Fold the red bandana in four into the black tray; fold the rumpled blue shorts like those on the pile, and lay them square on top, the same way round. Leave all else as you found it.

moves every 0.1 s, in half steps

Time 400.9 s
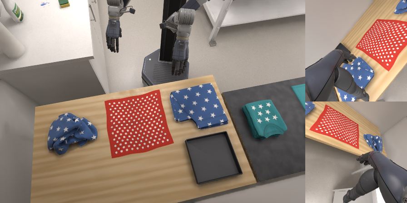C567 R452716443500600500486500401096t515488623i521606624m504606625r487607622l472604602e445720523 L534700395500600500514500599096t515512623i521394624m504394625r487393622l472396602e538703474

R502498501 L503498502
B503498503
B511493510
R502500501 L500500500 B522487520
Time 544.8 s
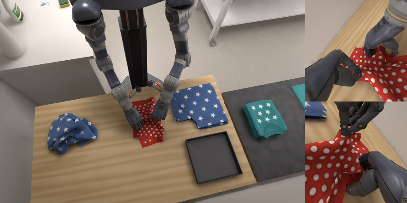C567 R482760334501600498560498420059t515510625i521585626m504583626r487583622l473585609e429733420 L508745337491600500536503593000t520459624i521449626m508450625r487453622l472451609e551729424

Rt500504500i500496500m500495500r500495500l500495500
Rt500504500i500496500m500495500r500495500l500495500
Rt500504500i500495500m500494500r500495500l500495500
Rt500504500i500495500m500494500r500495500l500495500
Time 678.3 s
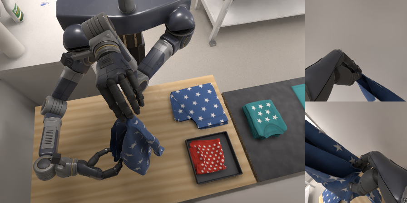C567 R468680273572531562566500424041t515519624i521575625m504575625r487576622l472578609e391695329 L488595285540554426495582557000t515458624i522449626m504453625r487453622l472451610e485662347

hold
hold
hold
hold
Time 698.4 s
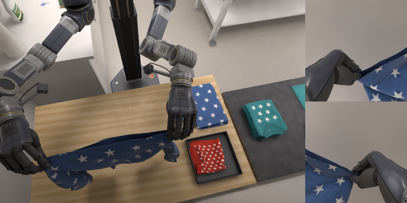C567 R432628260540566436534425444000t516538625i522552626m504548625r487547622l472549609e388656371 L517627280493565424506576564000t515458624i522449626m504453625r487453622l472451610e502664391

R527528465489504496500 L529528464490496501500
R521536471492506498500 L526538471493496501500
R514544478495506497500 L521546479496496500500
R509550489497506498500 L516552488497494501500
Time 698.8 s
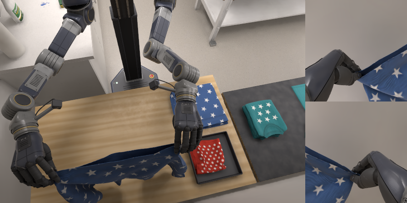C567 R436635254539562432531421446000t516538625i522552626m504548625r487547622l472549609e394662369 L522635274495562421504579562000t515458624i522449626m504453625r487453622l472451610e506668390

R507554495e504532500 L510556494
R505556498500504500500 L505556498500496500500
R503558502 L505558503
R503556511500502500500 L503556511e490538513
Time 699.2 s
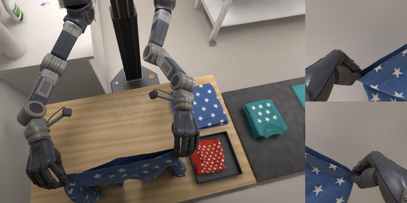C567 R437650252537561430529421446000t516538625i522552626m504548625r487547622l472549609e393670370 L524650272497562421502579562000t515458624i522449626m504453625r487453622l472451610e506676392

R498554520502504501500 L501554519500498500500
R495550529 L498552529
R495546538502502501500 L494548536
R494544543503502502500 L494544540503500499500
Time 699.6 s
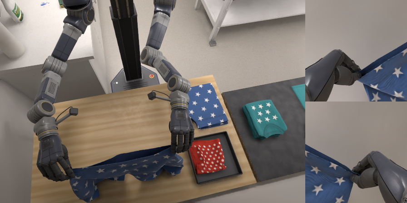C567 R435662258535563430528422444000t516538625i522552626m504548625r487547622l472549609e388680374 L523661278498562421502579562000t515458624i522449626m504453625r487453622l472451610e502687396

R493540544505502503500e468532528 L493540544
R494538547e470530529 L494538547503500499500
R492534551503500502500 L493538549504500500500
R492534551505500503500 L492536551
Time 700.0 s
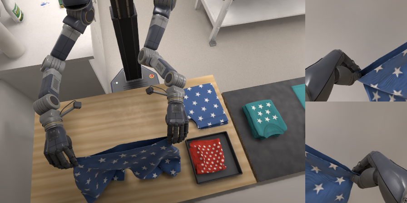C567 R434669266534565432529424442000t516538625i522552626m504548625r487547622l472549609e381688381 L521669286498564423502577564000t515458624i522449626m504453625r487453622l472451610e498697403

R490534550505502503500 L492536551503500499500
R492534551505502503500 L490534550503500499500
R492532551505500503500 L491534548504498500500
R491534548505500503500 L491534548e485532535
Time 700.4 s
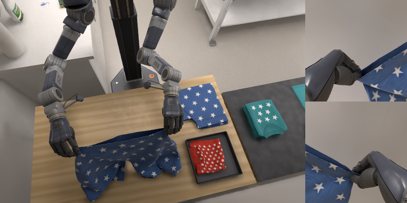C567 R431677277531568434529427438000t516538625i522552626m504548625r487547622l472549609e377697389 L518677297499565424501576565000t515458624i522449626m504453625r487453622l472451610e496706412

R491534548505502503500 L491536548503500499500
R491536548 L491538548504500500500
R492538546503500502500 L492538546
R493540544505502503500 L492540546503500499500
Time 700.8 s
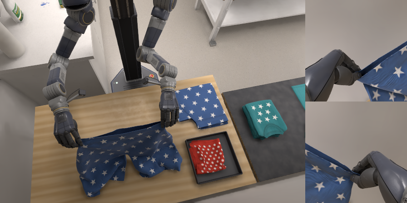C567 R429687288529571436530430436000t516538625i522552626m504548625r487547622l472549609e376705398 L516687308499567426501574567000t515458624i522449626m504453625r487453622l472451610e494714421

R493538544505502503500e496526539 L492540546504500500500
R492538546505502503500 L492540546
R492538546505502503500 L492540546504498500500
R492538546505500503500 L492538546504498500500
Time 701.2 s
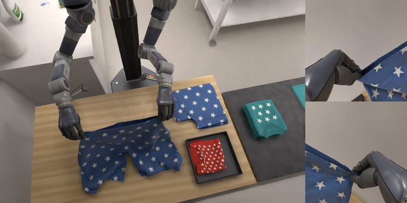C567 R427695296527574438530432433000t516538625i522552626m504548625r487547622l472549609e377712408 L514695317499569428501572569000t515458624i522449626m504453625r487453622l472451610e495722432

R491536545503500502500 L493536544504500500500
R493532542503502502500 L494534540504500500500
R497526535503502502500 L495528534
R497520526503500502500 L497520526503500499500
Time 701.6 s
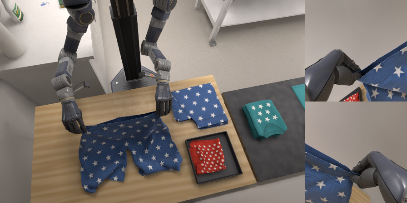C567 R425703305525576440530435431000t516538625i522552626m504548625r487547622l472549609e379719417 L512703326500571430500570571000t515458624i522449626m504453625r487453622l472451610e498727443

R497512517 L497512517e497504514
R500504509 L500504509e493500505
L500500504e497500498
Le499500497
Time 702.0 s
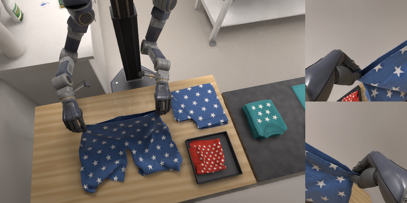C567 R425705307525576440530435430000t516538625i522552626m504548625r487547622l472549609e380720419 L511705327500572430501570572000t515458624i522449626m504453625r487453622l472451610e498727445

hold
hold
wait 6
R500502509 L501502510
R497508517502502501500 L500508516
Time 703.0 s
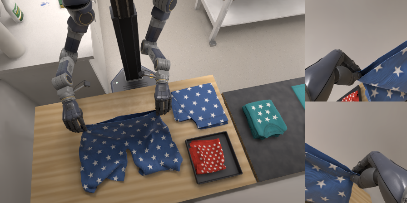C567 R424705307525576440530435430000t516538625i522552626m504548625r487547622l472549609e380720420 L511705327500572430501570572000t515458624i522449626m504453625r487453622l472451610e498728446

R497514526 L497514526502498501500
R496518532503500499500 L495520534
R492526539504500500500 L493528542
R491530545505500503500e518516545 L492534546503500499500
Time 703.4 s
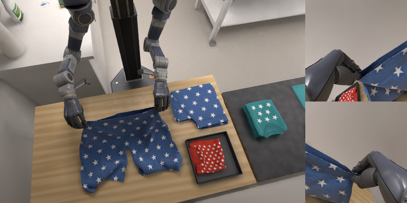C567 R423709313524578442530437429000t516538625i522552626m504548625r487547622l472549609e383724426 L510710334500572431500569572000t515458624i522449626m504453625r487453622l472451610e503730454

R503498504500500500500 L501498503500500500500
hold
hold
R498496503
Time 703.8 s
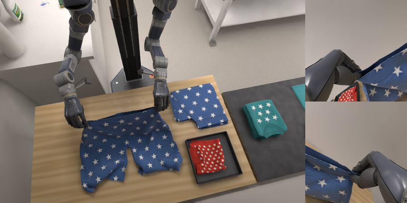C567 R423709313524578442531437429000t516538625i522552626m504548625r487547622l472549609e383724427 L510710333500572431500569572000t515458624i522449626m504453625r487453622l472451610e503730454

hold
R498498503 L500498504
R500492500
R500486496
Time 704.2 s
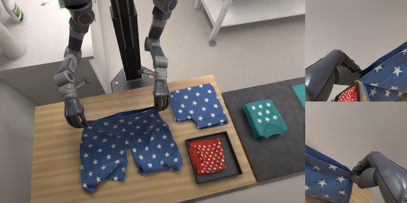C567 R423709313524578442530437428000t516538625i522552626m504548625r487547622l472549609e383724426 L510710334500572431500569572000t515458624i522449626m504453625r487453622l472451610e503731454

R501482494
R502488497
R503494499
hold
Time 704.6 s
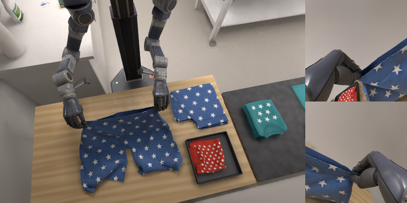C567 R424707312524578442530437428000t516538625i522552626m504548625r487547622l472549609e382722424 L510710334500572431500569572000t515458624i522449626m504453625r487453622l472451610e503731454

hold
hold
hold
hold
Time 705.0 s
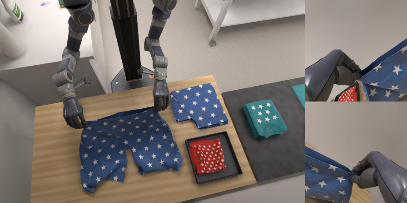C567 R424707312524578442530437429000t516538625i522552626m504548625r487547622l472549609e382722424 L510710334500572431500569572000t515458624i522449626m504453625r487453622l472451610e503730454

hold
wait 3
R501500503
Re504492505 Le508490507
Re509484509 L501500503e511482513
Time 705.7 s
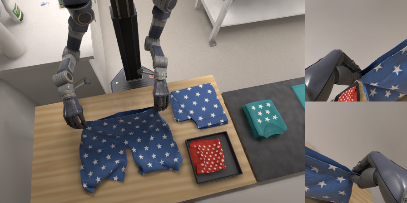C567 R423707312524578442530437428000t516538625i522552626m504548625r487547622l472549609e382722424 L510710334500572431500569572000t515458624i522449626m504453625r487453622l472451610e503730455

R503498504e511480513 Le514476517
Re511478513 Le515474515
Re513474514 Le516470516
Re513472514 Le515466518
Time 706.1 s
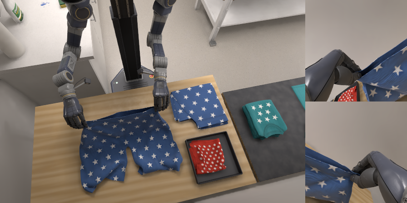C567 R424707312524578442530437429000t516538625i522552626m504548625r487547622l472549609e385717427 L510710334500572431500569572000t515458624i522449626m504453625r487453622l472451610e507724458

Re513468514 Le515464518
Re513466514 Le516462516
Re511466513 L503500504e515460515
Re509466512 Le514462512
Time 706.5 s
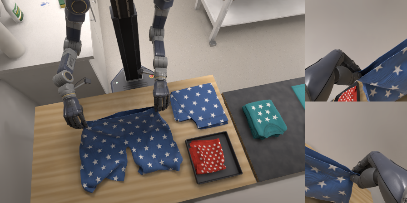C567 R424707312524578442530437429000t516538625i522552626m504548625r487547622l472549609e388710431 L510710334500572431500569572000t515458624i522449626m504453625r487453622l472451610e510716462

Re509466509 Le512464511
Re507468508 Le509466508
Re506472506 Le508470507
R501496503e504476505 L501498503e504474505
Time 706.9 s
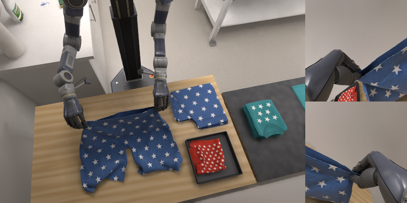C567 R424707312524578442530437429000t516538625i522552626m504548625r487547622l472549609e390703433 L510710334500572431500569572000t515458624i522449626m504453625r487453622l472451610e513708464

Re502482501 Le503480504
hold
hold
hold
hold
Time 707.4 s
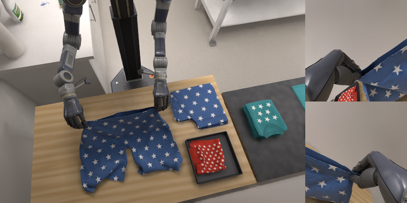C567 R424707312524578442530437428000t516538625i522552626m504548625r487547622l472549609e390701434 L510710334500572431500569572000t515458624i522449626m504453625r487453622l472451610e513706464

L500496504
hold
hold
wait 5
R498502508 L501502507
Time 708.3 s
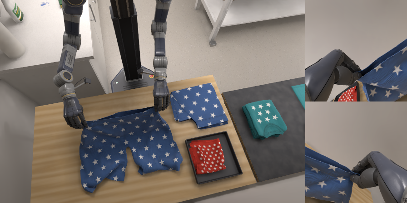C567 R424707312524578442530437428000t516538625i522552626m504548625r487547622l472549609e390701434 L510710334500572431500569572000t515458624i522449626m504453625r487453622l472451610e513706464

R497506514 L499506513
R497512521502500501500 L498510520
R496518528 L497512526
R492524535503500502500 L494518531
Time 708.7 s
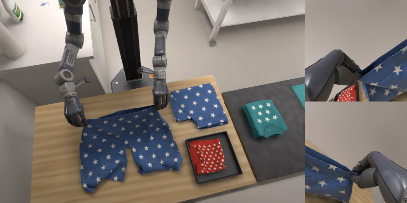C567 R423710315524578442530438428000t516538625i522552626m504548625r487547622l472549609e394702438 L509712337500572431500569572000t515458624i522449626m504453625r487453622l472451610e519706468

R492528539e561512534 L494522536502500501500
R491530541503500502500e591512530 L495524538
R491530541504502500500e611510519 L495526538503500499500
R492530539506502501500e616506506 L492528539
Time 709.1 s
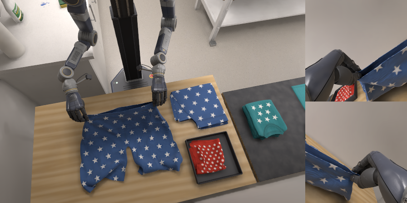C567 R420717324523580444530440426000t516538625i522552626m504548625r487547622l472549609e413705445 L508718344500573432500568573000t515458624i522449626m504453625r487453622l472451610e530704474

R492530539505500503500e602498498 L492526539502500501500
R491530541505500503500e580492501 L495526538503500502500
R491530541505502503500e558490507 L492528539
R491532541507502504500e542490510 L492530539504500500500
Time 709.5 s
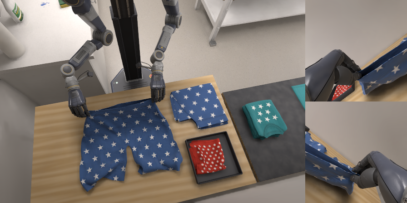C567 R419724332521582447530443424000t516538625i522552626m504548625r487547622l472549609e433704445 L506724352500574433500567574000t515458624i522449626m504453625r487453622l472451610e536702479

R491532541508502502500e533490511 L492532539505498498500e529488514
R490530538508504502500e529490514 L492530539505498498500
R490532538508506502500e525492516 L492532539504500500500
R490532538507506504500e522492517 L493532537506500501500
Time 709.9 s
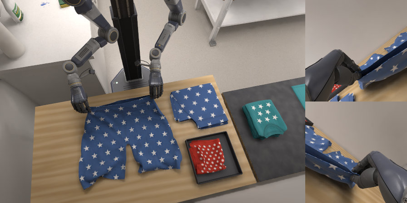C567 R417731340518585451529447420000t516538625i522552626m504548625r487547622l472549609e440701448 L504731361500577436499564577000t515458624i522449626m504453625r487453622l472451610e542699482

R490530538507504504500 L492534539507500499500
R491530536508506502500 L492532539504498500500
R491532536506506501500 L493532537504498500500
R491532536506504501500 L493534537504498500500
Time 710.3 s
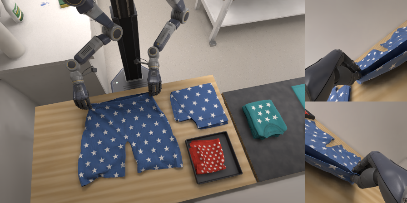C567 R415738348514588454526452416000t516538625i522552626m504548625r487547622l472549609e446699450 L502738369501579439498561579000t515458624i522448626m504453625r487453622l472451610e546698484

R491532536506504501500 L492534539504498500500
R490532538503506502500 L492534539
R490532538503506502500 L490534538503498499500
R493534537503504502500 L491534536504498497500
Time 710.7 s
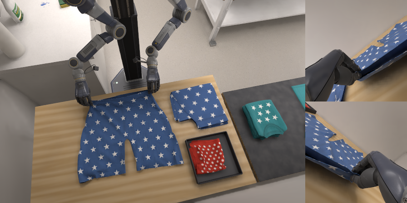C567 R413746356512589457524455414000t516538625i522552626m504548625r487547622l472549609e451696451 L500746377501580440497560580000t515458624i522448626m504453625r487453622l472451610e548696485

R491534536504504500500e518490496 L493534537503498499500
R491530532504504500500 L493530533503498499500
R493524526 L494524527503498499500
R495518520502502501500 L495518520
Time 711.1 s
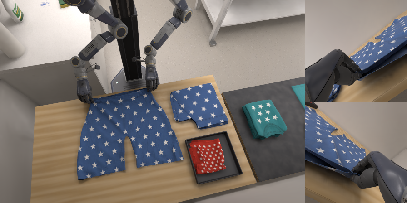C567 R411753363510590458522457412000t516538625i522552626m504548625r487547622l472549609e454695451 L499753384503581442496558581000t515458624i522448626m504453625r487453622l472451610e549696485

R496510516 L497512514
R497504510500502500500 L498506508
L500500504
hold
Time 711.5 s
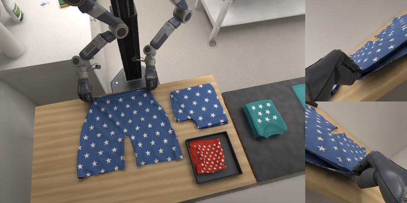C567 R411754365510590458521457412000t516538625i522552626m504548625r487547622l472549609e455694451 L499755385503582442496558581000t515458624i522448626m504453625r487453622l472451610e549696484

hold
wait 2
R497500505502498501500 L499500506502500501500
R496502511504496500500 L496502511504502500500
R493504517508494502500 L495504518507506499500
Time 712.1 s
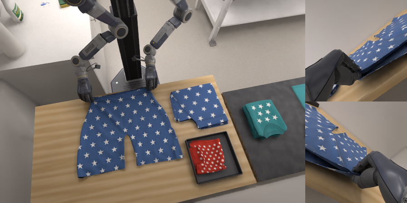C567 R411755366510591460522459411000t516538625i522552626m504548625r487547622l472549609e454695451 L498755386502583444496556582000t515458624i522448626m504453625r487453622l472451610e550695485

R492506523510492503500 L493504524512508500500
R491506529512490502500 L495504529513510501500
R490506534514488503500 L493506533513512501500
R490508534513486505500 L492508535514512499500e525486505
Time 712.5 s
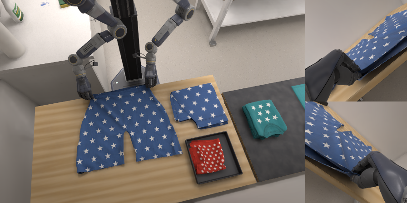C567 R409756372510595469529468410000t516538625i522552626m504548625r487547622l472549609e452696452 L497756392498587451503549587000t515458624i522448626m504453626r487453622l472451610e553693487

R490508534513486505500 L492508535514514499500
R492508530513488505500 L494508531514514499500
R493506526511490504500 L495506525513510498500
R494504519508492502500 L498504520508508498500
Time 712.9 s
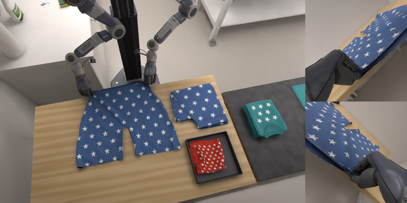C567 R408758378509597479539477411000t516538625i522552626m504548625r487547622l472549609e450697453 L495758399495592461511539591000t515458624i522448626m504453626r487453622l472451610e557690488

R495502513505494503500e497502494 L497502514504506500500
R496502507502496501500
hold
L501500503
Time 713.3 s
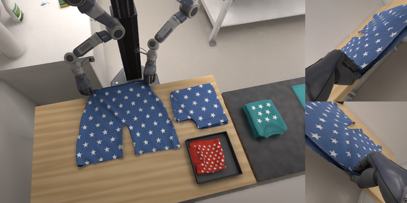C567 R407759380509598481541479411000t516538625i522552626m504548625r487547622l472549609e450697452 L495759401494593463514537592000t515458624i522448626m504453626r487453622l472451610e558690488

hold
hold
R498498503t505541477i496474487r500501500
R498496503t503529486i498485493m501498497r499507501l499506501
R499496506t500503497i499507500m500515500r498520502l498516501 L502500501501500498500
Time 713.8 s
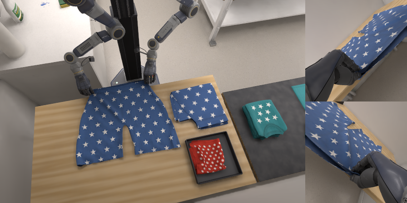C567 R407758381509598481541479411000t518539624i526552626m504550625r487551622l471553610e450697452 L495759401494593463514537592000t515458624i522448626m504453626r487453622l472451610e558690488

R498496508t498483500i497522500m500528502r500525500l500524500
R496494507t497477501i495522499m500523501r501517499l501520499
R494492506t498479501i497517498m500514499r502509498
R492490507t500492500i499506499m500504499r501505499l501505499
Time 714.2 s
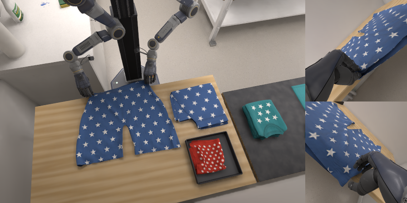C567 R406757382509598481541479411042t515518624i520575625m504575625r487573622l472576609e450697452 L495759401495593463514537592000t515458624i522448626m504453626r487453622l472451610e558690488

R490490506i500501500m500501500
R488488505m500499500
R485482506t500501500
R485474503
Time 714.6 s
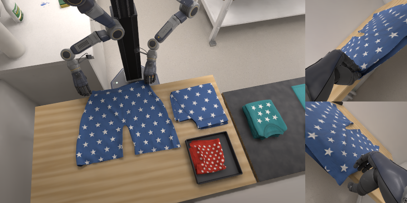C567 R403754383509598481542479411042t515518624i521575625m504575625r488576621l472577609e449697451 L495759401495593463514537592000t515458624i522448626m504453626r487453622l472451610e558690488

R487470499
R493480501
R497492501
hold
hold
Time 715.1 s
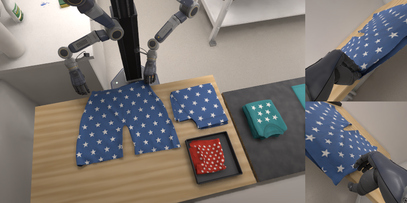C567 R402750383509598481541479411042t515519624i521575625m504575625r488576621l472577609e448698451 L495759401495593463514537592000t515458624i522448626m504453626r487453622l472451610e558690488

hold
hold
R497500501
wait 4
R501488498502498501500 L499498502500502500500
